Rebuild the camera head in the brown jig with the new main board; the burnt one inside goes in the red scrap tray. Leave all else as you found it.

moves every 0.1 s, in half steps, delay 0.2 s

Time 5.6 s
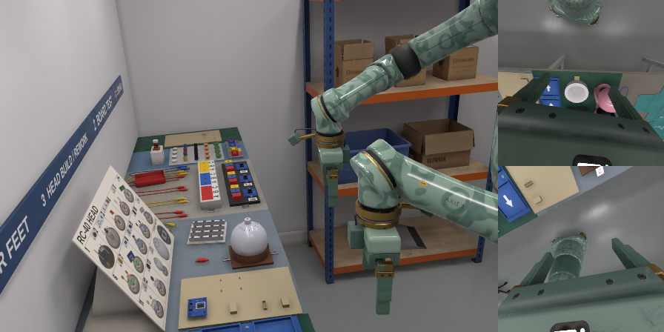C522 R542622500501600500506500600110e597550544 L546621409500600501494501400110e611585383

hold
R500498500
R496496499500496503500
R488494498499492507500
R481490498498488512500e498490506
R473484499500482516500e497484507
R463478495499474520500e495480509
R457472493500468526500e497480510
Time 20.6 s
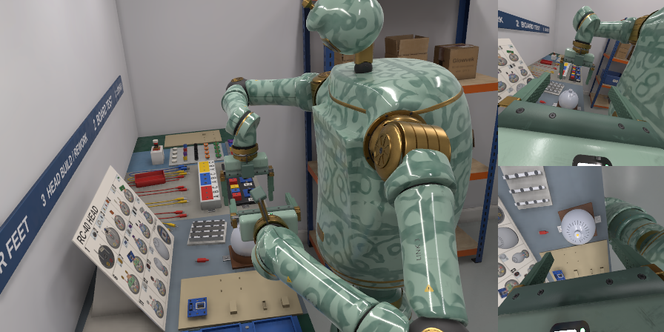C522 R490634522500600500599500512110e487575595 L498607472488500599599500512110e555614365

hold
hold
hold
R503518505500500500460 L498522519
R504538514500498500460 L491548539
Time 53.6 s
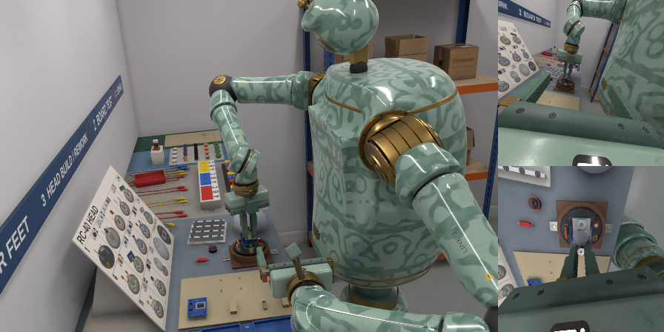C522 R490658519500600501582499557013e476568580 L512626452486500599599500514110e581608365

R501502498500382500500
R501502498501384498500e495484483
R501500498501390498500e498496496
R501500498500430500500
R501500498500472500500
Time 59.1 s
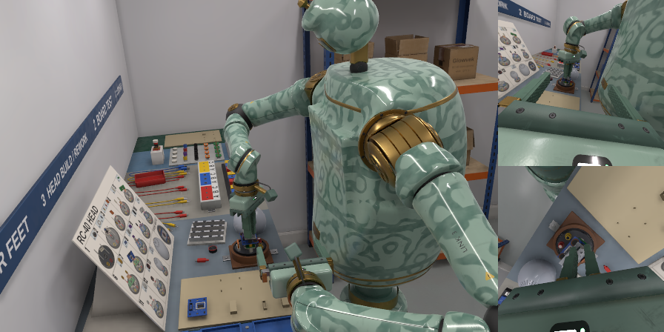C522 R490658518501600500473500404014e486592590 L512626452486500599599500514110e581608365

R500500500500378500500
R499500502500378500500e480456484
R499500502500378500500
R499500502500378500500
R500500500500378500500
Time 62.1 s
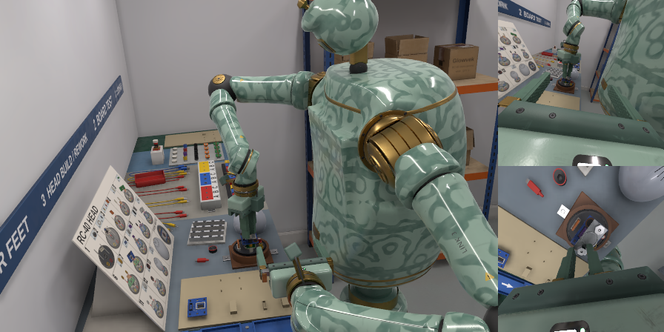C522 R490658519500600502571499570022e477571582 L512626452486500599599500514110e581608364

R502502501500622500500
R502500501500622500500
R503500500499622502500
R503500500499622502500
R501500498500622500500
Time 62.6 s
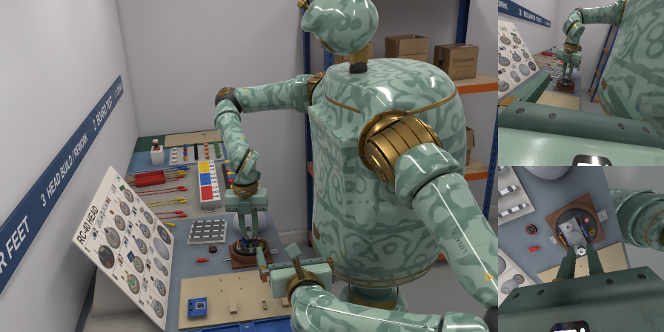C522 R490658519501600502595499469022e481582587 L512626452486500599599500514110e581608364

R500500500500620500500
R501500498500620503500
R501500498500622503500
R501500498500622500500
R500500500500620500500
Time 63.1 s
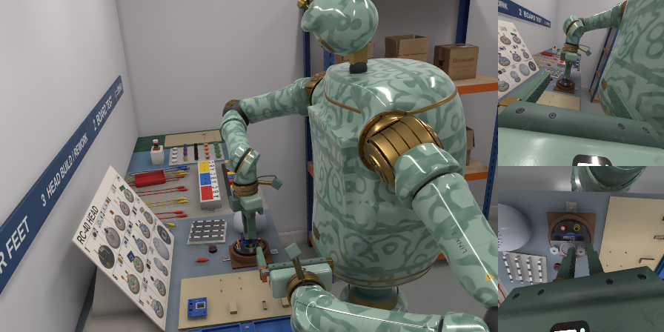C522 R490658518501600500516500401022e485593590 L512626452486500599599500514110e581608364

R500500500500620500500
R501500498499622502500e516524503
R501500498499622502500e507510501
R498498499500620500500e501502498
R498500499500622500500e503506500
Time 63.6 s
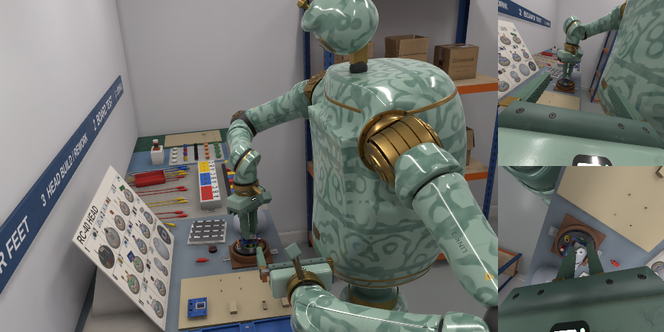C522 R490658518500600499420500440022e490600591 L512626452486500599599500514110e581608365

R498500499500622500500
R500500500500614500500
R502500501500572500500
R502500501500528500500
hold
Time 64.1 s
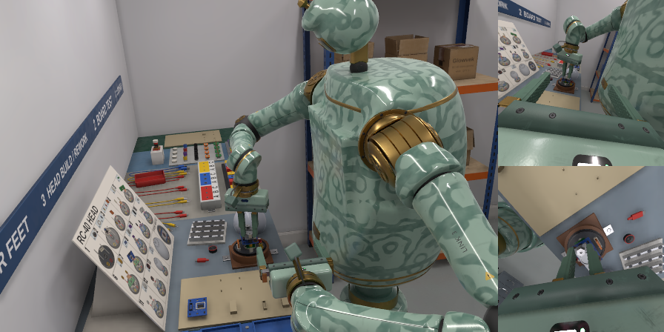C522 R490658518500600499405500531022e493605591 L512626452486500599599500514110e581608365

hold
hold
hold
R500498500500500500488
hold
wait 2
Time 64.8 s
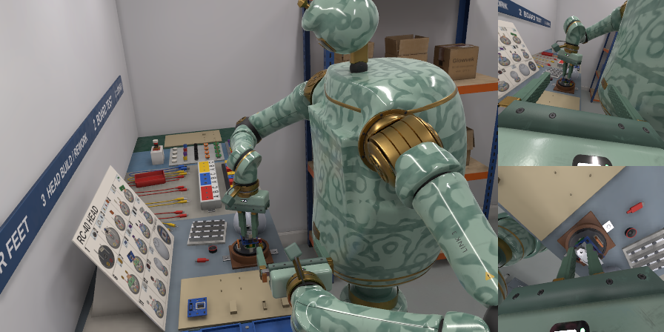C522 R490658518500600499405500533014e493605591 L512626452486500599599500514110e581608365

R500500500500474500500
R500502500500428500500
R501502498500392500500
R503502500500380500500
R502502501500378500500
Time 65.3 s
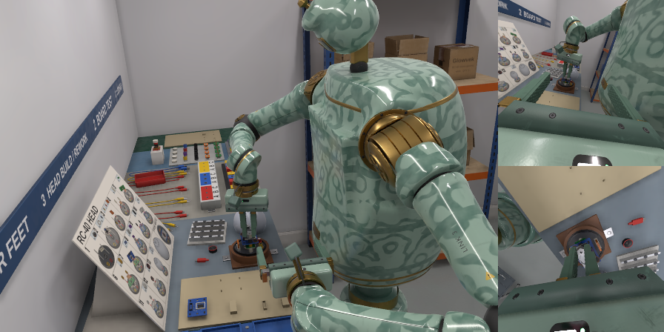C522 R490658518501600499401500490014e490602591 L512626452486500599599500514110e581608365

R502502501500378500500e475456495
R502502501502378501500
R502502501502378501500
R502502501500378500500
R500502503500378500500
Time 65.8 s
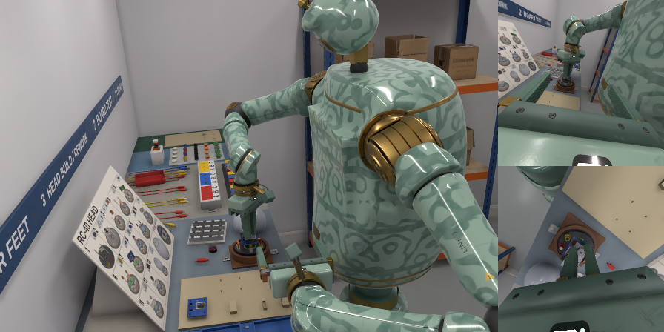C522 R490658518501600500474500404014e485591590 L512626452486500599599500514110e581608365

R500500503500378500500
R500500503501378498500
R500500503501378498500
R499500502500380500500e482454481
R499500502500378500500
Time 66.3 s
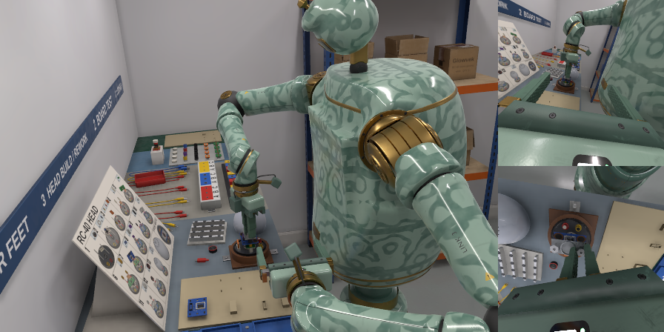C522 R490658519501600501573500432014e480581587 L512626452486500599599500514110e581608365

R499500502500378500500
R499500502502378501500
R499500502502378501500
R498500499501378498500
R498500499501378498500
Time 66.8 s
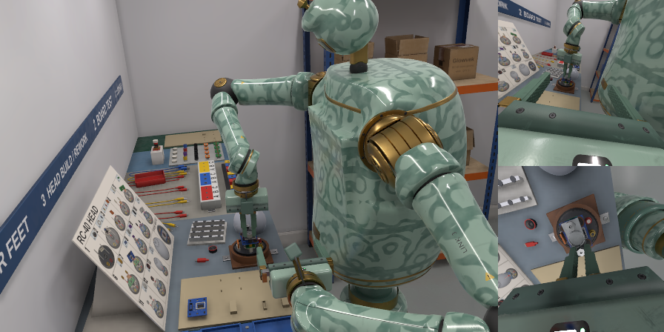C522 R490658519500600502597500523014e477570582 L512626452486500599599500514110e581608365

R498500499500378500500e491454464
R498500499500378500500e495470475
R498500499501380498500e498490490
R500498500501380498500e499496494
R500498500500404500500e500498500
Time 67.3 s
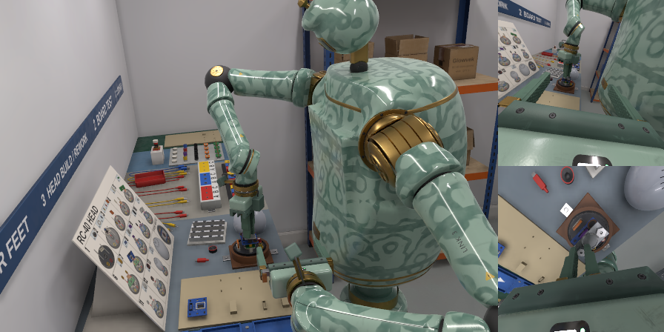C522 R489658519499600501524499597014e475561576 L512626452486500599599500514110e581608365

R500498500500450500500
hold
hold
hold
R500498500502500501510
R500498500502500501508
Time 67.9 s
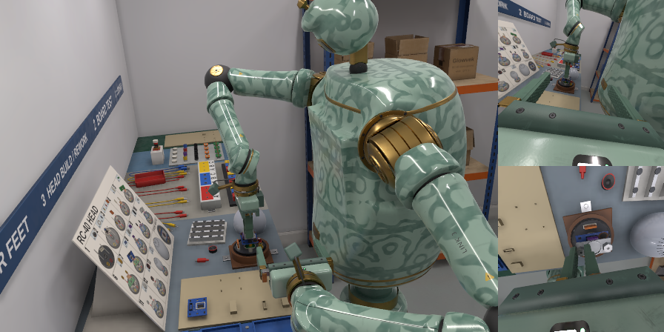C522 R489658519499600501481499598014e475561576 L512626452486500599599500514110e581608364

hold
hold
R502500501500526500500
R503500500499572502500
R502500501499608502500
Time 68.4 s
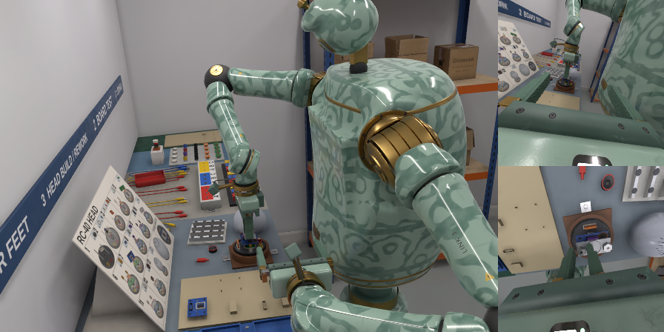C522 R489658519499600502482498598022e475561576 L512626452486500599599500514110e581608364

R503500503497620500500
R502500501497622500500
R502500501500622500500
R502500501500622500500
R503500500500622500500
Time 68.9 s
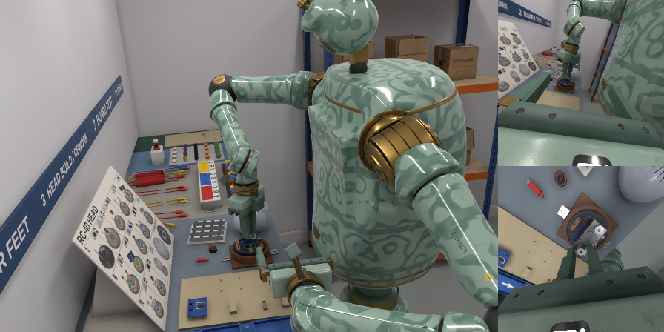C522 R490658519500600501571499570022e477573583 L512626452486500599599500514110e581608364

R503500500499622502500
R503500500499622502500
R502500501500620500500
R500500500500622500500
R501500498502622501500
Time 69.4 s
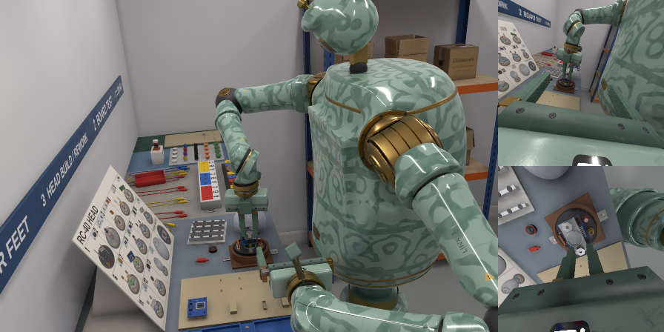C522 R490658519501600501595499469022e481584588 L512626452486500599599500514110e581608364

R501500498502622501500
R501498498499622502500
R500500500499622502500
R500500500499620502500
R501500498500620500500
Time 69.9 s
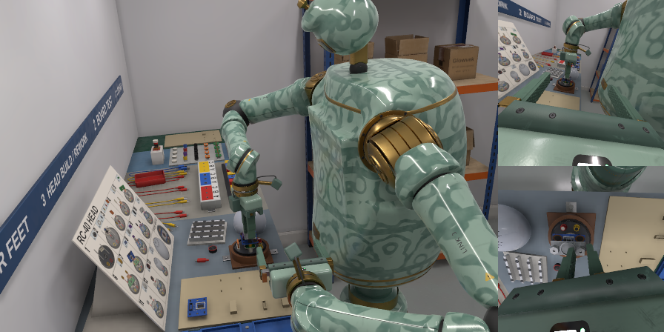C522 R490658519501600500505500400022e486594591 L512626452486500599599500514110e581608364

R501500498500622500500e516528500
R500500497500622500500e507512501
R498500499500622500500e503504500
R500500500500620500500e501504498
R500500500500622500500
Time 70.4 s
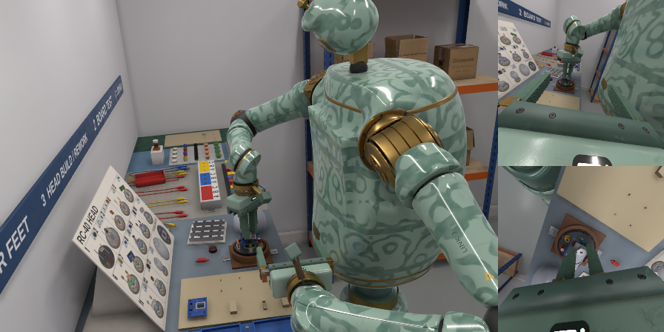C522 R490658518501600499420500440022e490600591 L512626452486500599599500514110e581608365

R500498500499622502500
R500500500500596500500
R500500500500548500500
hold
hold
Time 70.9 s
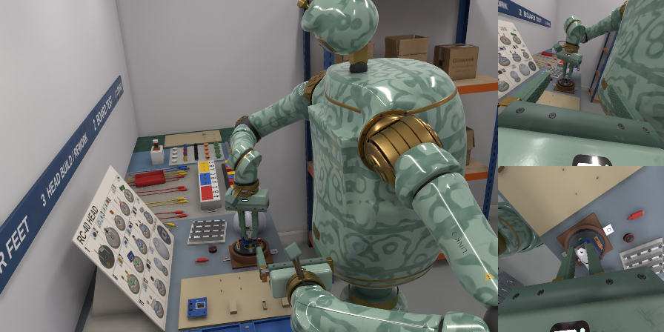C522 R490658518500600499405500531022e493606591 L512626452486500599599500514110e581608365

hold
R502498501500500500488
hold
R500500500
hold
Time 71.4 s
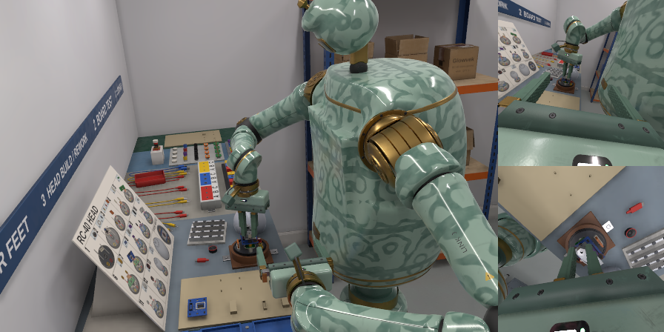C522 R490658518500600499406500533014e493606591 L512626452486500599599500514110e581608365

R500500500500474500500
R500502500500428500500
R501502498502392501500
R501502498502380501500
R502502501500378500500e477456497
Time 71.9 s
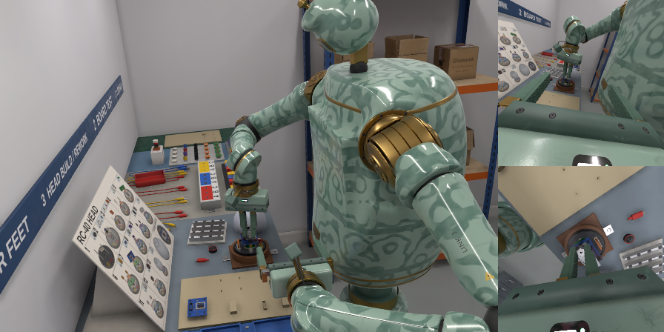C522 R490658518500600499400500501014e491602591 L512626452486500599599500514110e581608365

R502502501500378500500
R502502501500378500500
R502502501501378498500
R502502501501378498500
R502502501500378500500
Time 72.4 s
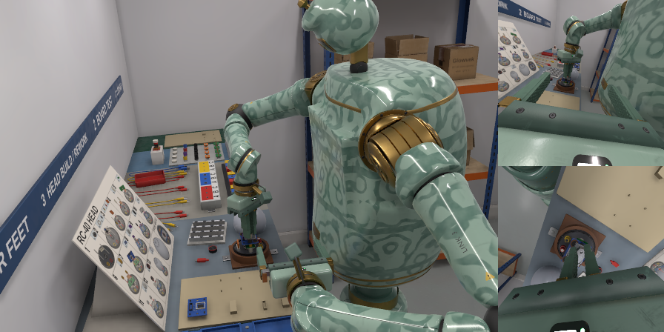C522 R490658518501600499453500412014e485592590 L512626452486500599599500514110e581608365

R500502503500378500500
R500502503500378500500e481456485
R500502503500378500500
R500502503500378500500
R499500502502378501500
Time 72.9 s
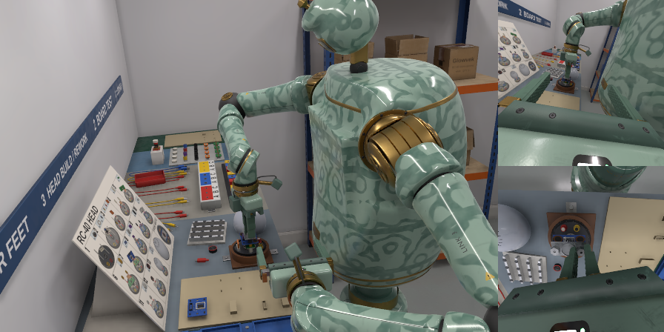C522 R490658519501600501557500418014e480581587 L512626452486500599599500514110e581608365

R500500500502378501500
R500500500501378498500
R500500500501378498500e486454473
R499500502501378498500
R500500500500378500500
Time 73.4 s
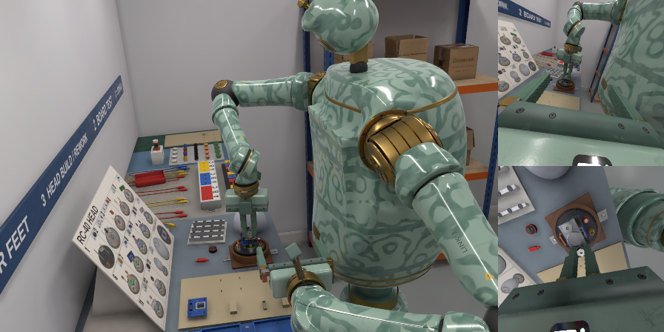C522 R490658519500600502599499513014e477570582 L512626452486500599599500514110e581608365

R498500499500378500500
R498500499500380500500e493466474
R498500499503380500500e494482488
R500498500503378500500e498496496
R500498500500404500500e502504504
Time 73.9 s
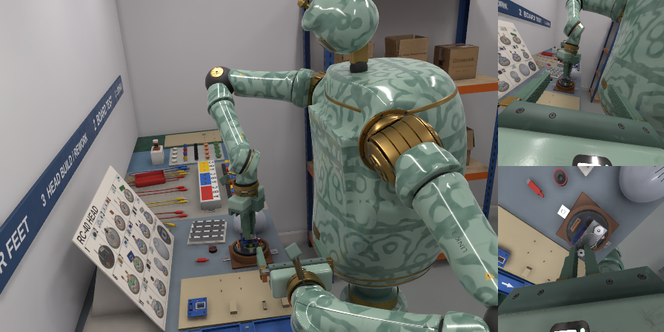C522 R489658519499600501535499594014e475561576 L512626452486500599599500514110e581608365

R500498500500450500500
hold
hold
hold
R500498500500502500510
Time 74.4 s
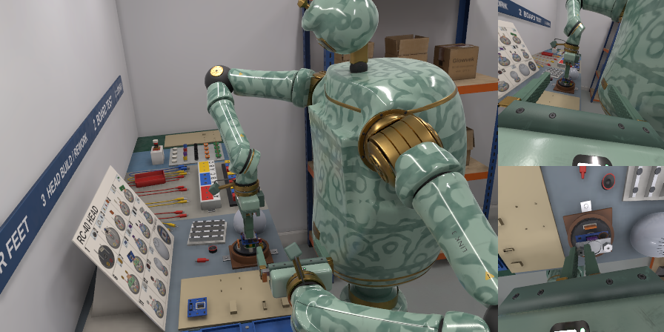C522 R489658519499600501481499598014e475561576 L512626452486500599599500514110e581608365

R500498500500500500508
R500498500500500500500
hold
R502500501500526500500
R502500501500572500500
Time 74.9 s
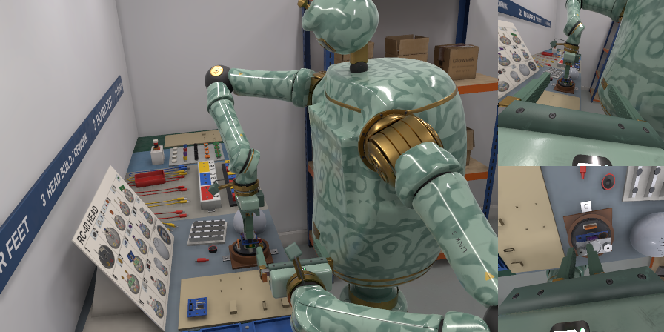C522 R489658519499600501481499598022e475561576 L512626452486500599599500514110e581608365

R503500503500608500500
R502500501499620502500
R502500501499622502500
R502500501499622502500
R502500501499622502500
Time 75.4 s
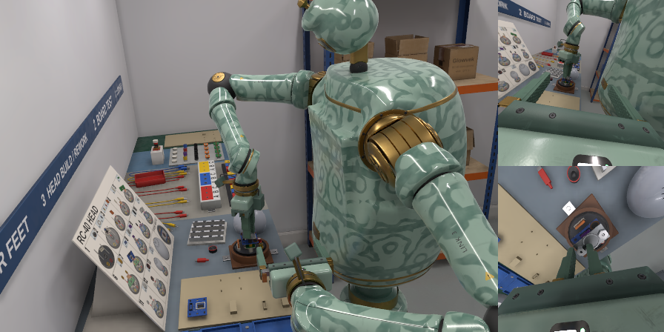C522 R490658519500600502563499578022e477571582 L512626452486500599599500514110e581608365

R503500500500622500500
R503500500500622500500
R500500500499622502500
R502500501499622502500
R503500500500622500500
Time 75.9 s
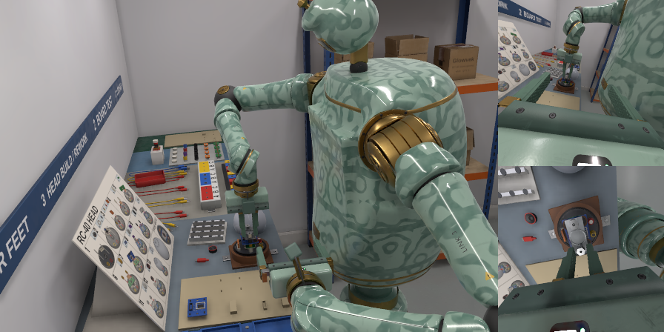C522 R490658519501600502600499490022e481582587 L512626452486500599599500514110e581608365

R501500498500620500500
R500500497499620502500
R501500498499622502500
R503500500500622500500
R501500498500622500500
